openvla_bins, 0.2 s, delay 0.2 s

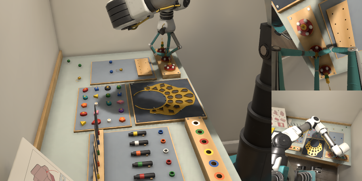R 142 -147 1431, 4 85 53, -68 -37 63, 12, tips 0 -12 166, 11 7 167, -10 6 167. Base. Camera 658, -4 -85 -53

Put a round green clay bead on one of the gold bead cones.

128 128 128 128 128 128 37 128 128 128 128 128 128 127 128 128 128 128 128
